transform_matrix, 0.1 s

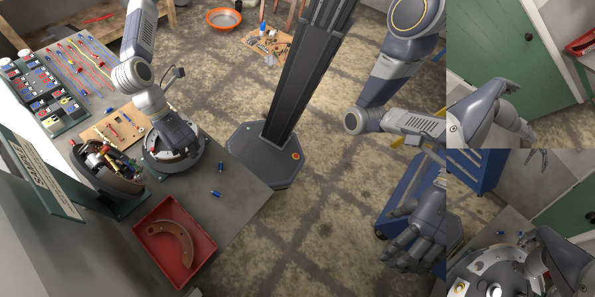R 517 -114 102, -1 -1 -100, 10 100 -1, 26, tips 15 26 124, 23 66 126, 6 66 125, -10 42 56, -22 42 51. L 443 404 164, 29 0 -96, -96 0 -29, 96, tips 15 12 123, 21 -106 124, 4 -106 125, -13 -107 122, -28 -104 102. Base. Camera 700 138 640, -40 -27 -88, -59 81 2
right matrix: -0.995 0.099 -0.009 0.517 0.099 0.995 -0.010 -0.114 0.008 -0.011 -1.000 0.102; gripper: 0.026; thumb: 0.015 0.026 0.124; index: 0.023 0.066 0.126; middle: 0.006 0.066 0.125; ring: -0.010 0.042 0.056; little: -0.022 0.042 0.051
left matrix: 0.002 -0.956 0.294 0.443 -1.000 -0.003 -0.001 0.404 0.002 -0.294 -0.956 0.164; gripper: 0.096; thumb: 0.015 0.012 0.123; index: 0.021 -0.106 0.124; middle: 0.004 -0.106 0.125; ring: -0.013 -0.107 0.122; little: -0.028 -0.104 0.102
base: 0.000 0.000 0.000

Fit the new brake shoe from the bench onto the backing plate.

right matrix: -0.995 0.101 -0.007 0.517 0.101 0.995 -0.010 -0.114 0.005 -0.011 -1.000 0.091; gripper: 0.011; thumb: 0.019 0.060 0.111; index: 0.022 0.047 0.119; middle: 0.005 0.050 0.118; ring: -0.011 0.042 0.056
left matrix: 0.002 -0.956 0.294 0.443 -1.000 -0.003 -0.001 0.404 0.001 -0.294 -0.956 0.163
